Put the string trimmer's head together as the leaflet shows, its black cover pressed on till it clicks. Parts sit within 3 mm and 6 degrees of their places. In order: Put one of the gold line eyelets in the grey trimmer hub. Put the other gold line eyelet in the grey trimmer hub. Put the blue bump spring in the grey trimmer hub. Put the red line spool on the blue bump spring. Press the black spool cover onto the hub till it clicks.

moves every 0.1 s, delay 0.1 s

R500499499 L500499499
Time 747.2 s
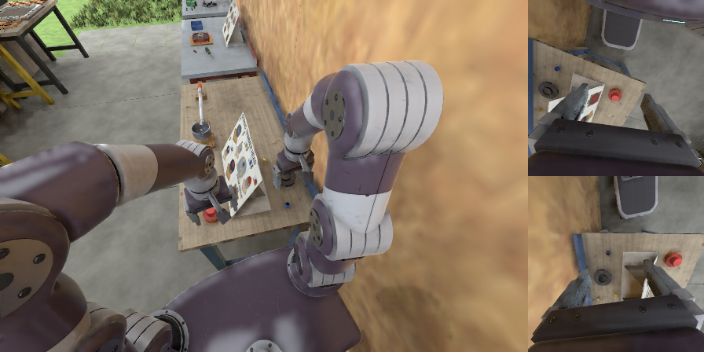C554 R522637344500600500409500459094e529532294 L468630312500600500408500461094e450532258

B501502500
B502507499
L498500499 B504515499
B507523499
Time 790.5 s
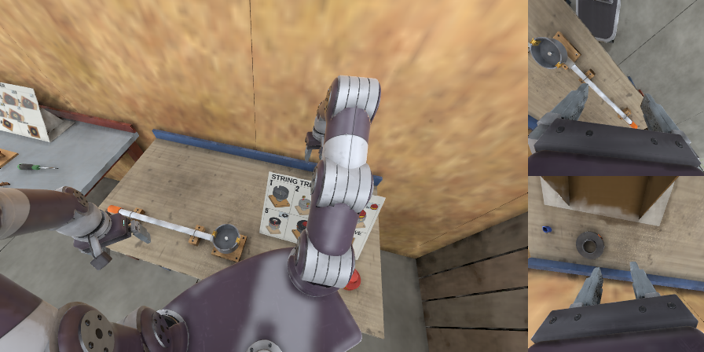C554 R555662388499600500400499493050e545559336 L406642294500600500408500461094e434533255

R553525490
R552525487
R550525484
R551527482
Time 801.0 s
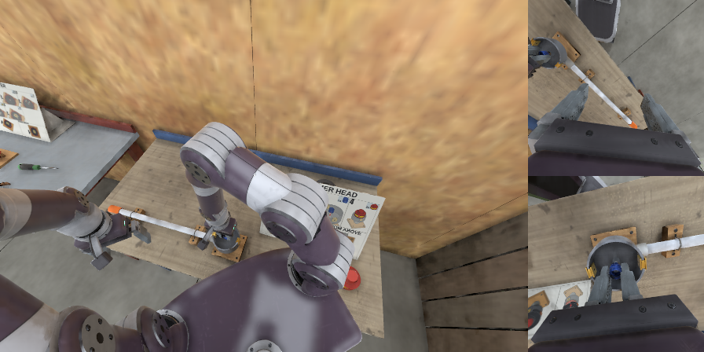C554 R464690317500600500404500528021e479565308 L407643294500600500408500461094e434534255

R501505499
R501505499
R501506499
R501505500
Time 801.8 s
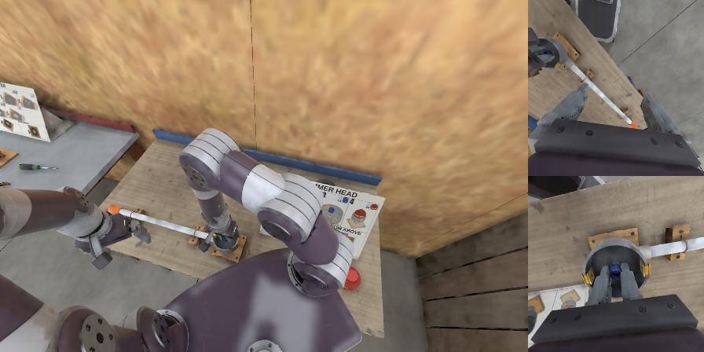C554 R464695317500600500404500528021e477569310 L407643294500600500408500461094e434534255

R501505499
R501505500
R501504500
hold
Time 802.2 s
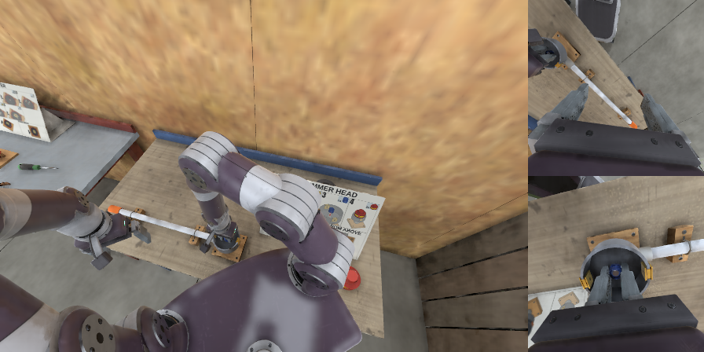C554 R464697317500600500404500528021e476572310 L407643294500600500408500461094e434534255

hold
R501501499500500500515
hold
hold
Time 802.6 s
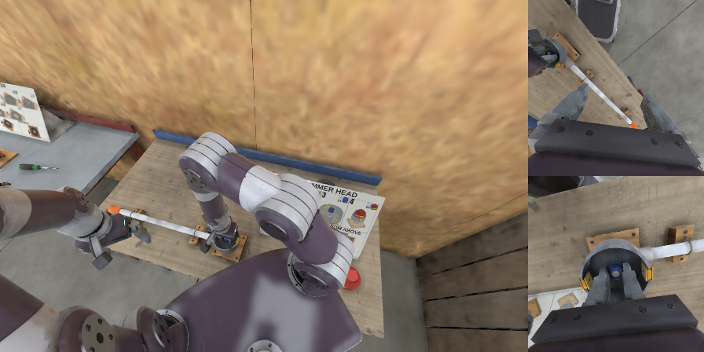C554 R464698317500600500404500528036e476572310 L407643294500600500408500461094e434534255

hold
R501495500
R501484500e503485498 Le500501500
R502473500
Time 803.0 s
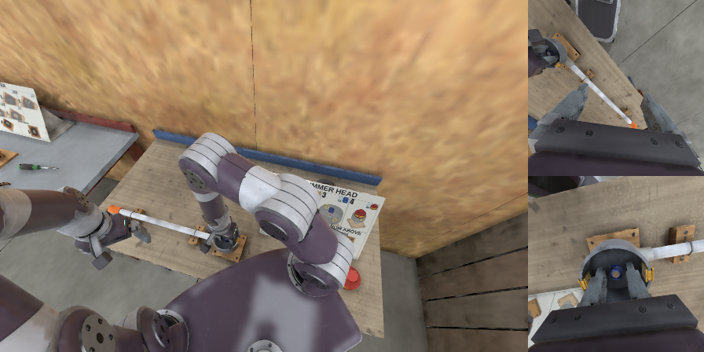C554 R464697317500600500404500528036e477569310 L407643294500600500408500461094e434534255

R504468502
R510469506500500500540
R520469516500500500540
R531469525499500500525
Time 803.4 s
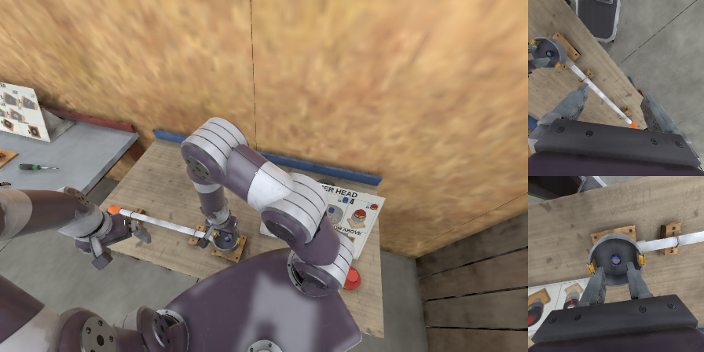C554 R467684319500600501404500527069e485558310 L407643294500600500408500461094e434534255

R539470529
R543472530
R545475528
R548477526
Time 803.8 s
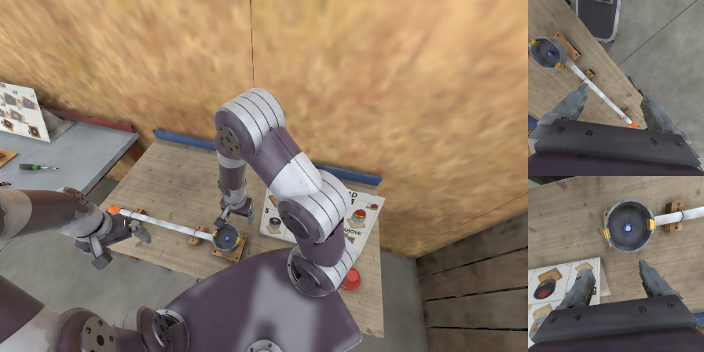C554 R480673330499600500404499527078e498550313 L406643294500600500408500461094e434534255

R551478523
R553480521
R554483517
R556486513
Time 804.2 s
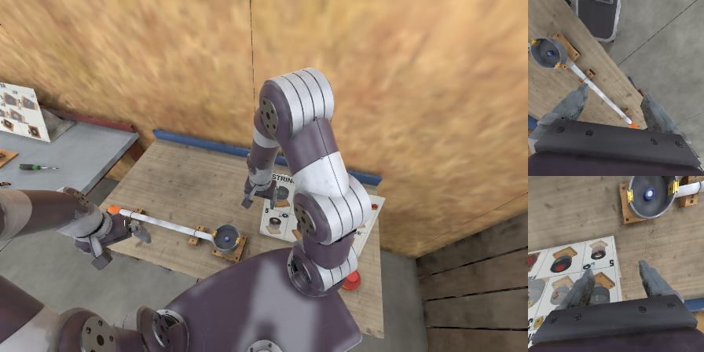C554 R500664340499600500404499527078e514544314 L406643294500600500408500461094e434534255

R558489507
R560491501
R559496494
R558500488
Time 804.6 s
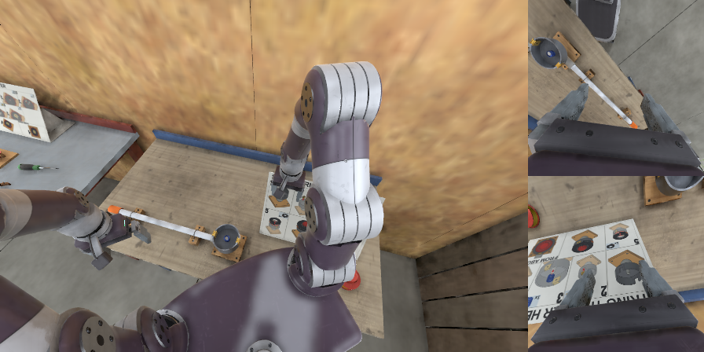C554 R526659343499600500404499527078e531540311 L406643294500600500408500461094e434534255

R557504481
R553507475
R549511469
R546515464
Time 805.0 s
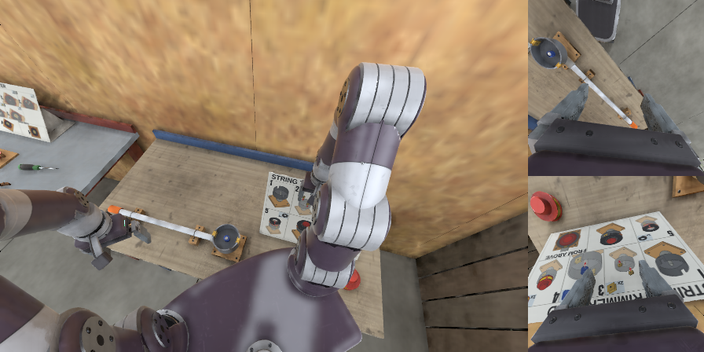C554 R546661337499600500404499527078e540540309 L406643294500600500408500461094e434534255

R541517460
R537519458e533512491
R534522455e532516485 Le499499501
R531524453e531520479 Le499497502
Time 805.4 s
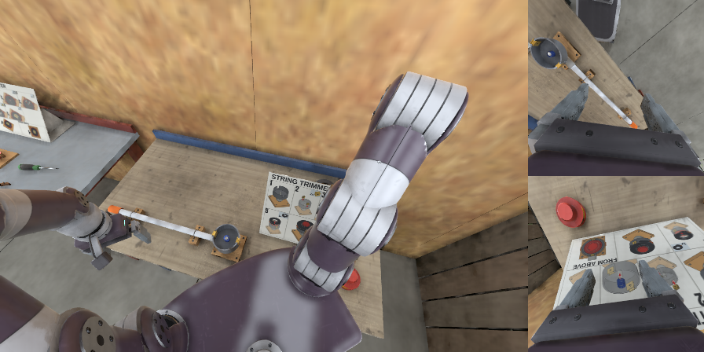C554 R565669319499600500404499527078e557545305 L406642294500600500408500461094e434534255

R527524453e528521474 Le499497502
R524525452e524524469 Le500499501
R521526453e525526466 Le500499500
R519527455e531527467
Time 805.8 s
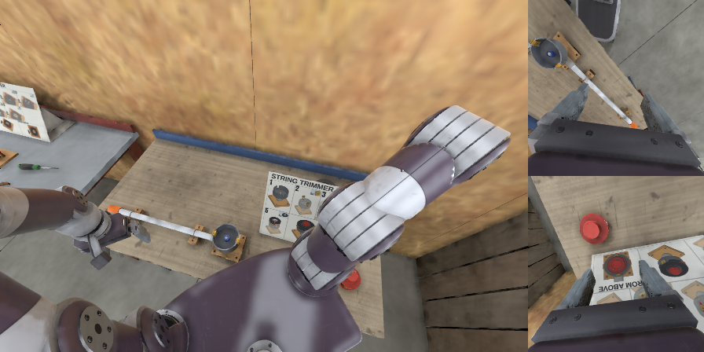C554 R576680300500600500404500527078e572555295 L406642294500600500408500461094e433533256

R516528461e528527468 Le501500500
R513528468
R503527483
R501520494
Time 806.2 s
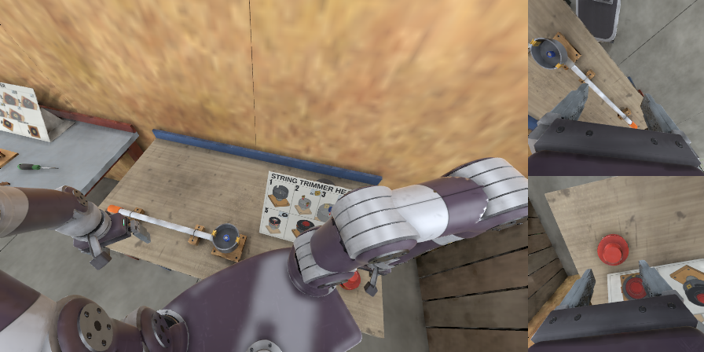C554 R581691286499600501404499527078e580563285 L406642294500600500408500461094e433533256

R499511499
hold
R499500500500500500500
hold
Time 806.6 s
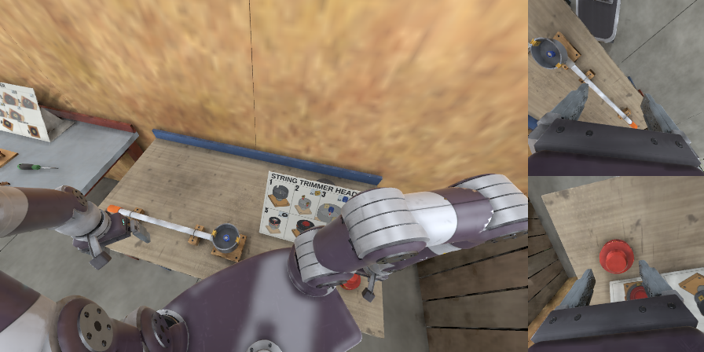C554 R582696284500600500404500527078e584569284 L406642294500600500408500461094e433532256

hold
hold
hold
hold
R499499500
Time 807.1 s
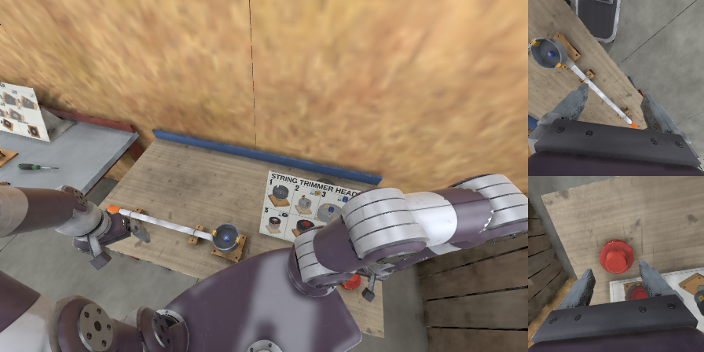C554 R582696285500600500404500527078e584569284 L406642294500600500408500461094e433532256

R498499500
hold
hold
R500509501
R500520502
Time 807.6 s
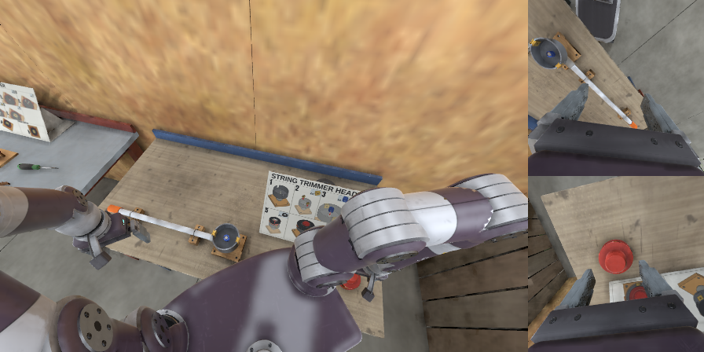C554 R582696285500600500404500527078e585570285 L406642294500600500408500461094e433533256

R499525501
R500524500
R500520500
R499514500
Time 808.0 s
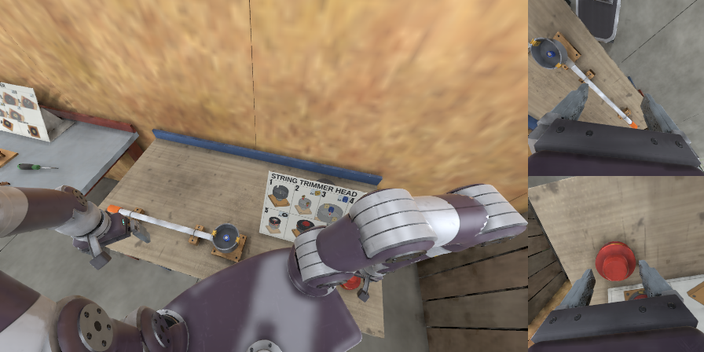C554 R581707285499600500404499527078e590581286 L406642294500600500408500461094e433532256

R499506500
hold
hold
hold
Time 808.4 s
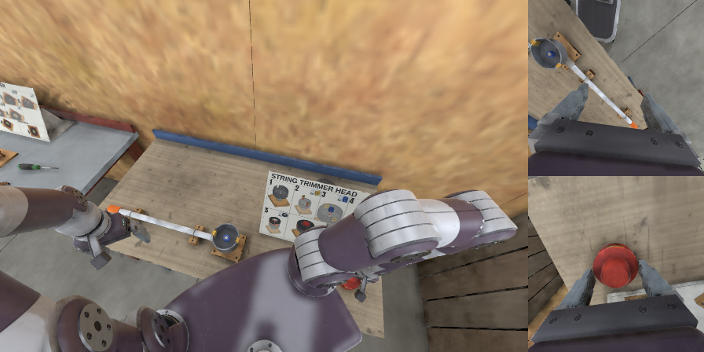C554 R581710285500600500404500527078e590583286 L406642294500600500408500461094e433533256

hold
R499500499500500500460
R499500499500500500460
R499500500500500500460
R500499500500500500490
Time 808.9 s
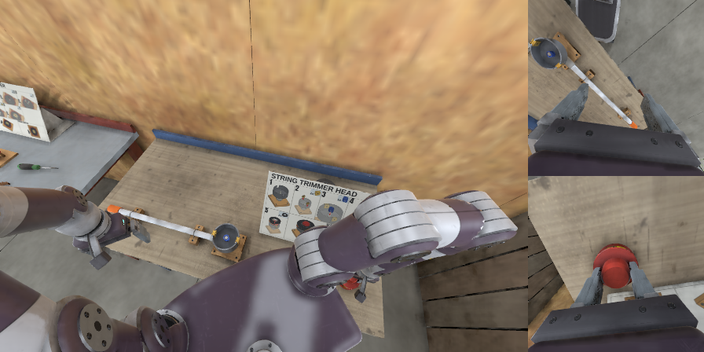C554 R581710285500600500404500527047e590583286 L406642294500600500408500461094e433532256

R500493500500500500490
R500482500500500500490
R498469505
R496458513
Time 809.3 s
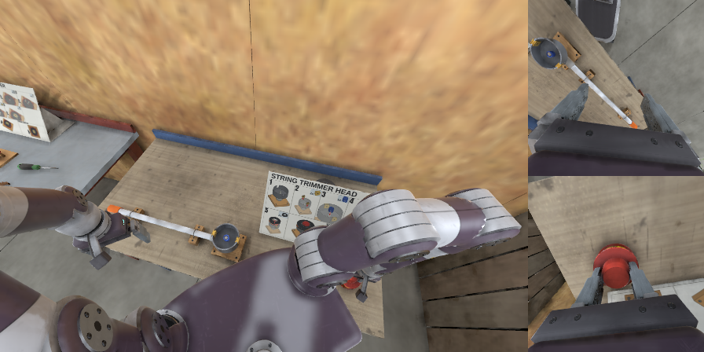C554 R581705285500600500404500527047e587576286 L406642294500600500408500461094e433532256

R492453522
R490454528500500500500
R488456531e468457521 Le500499500
R487457532e469460519 Le500499500
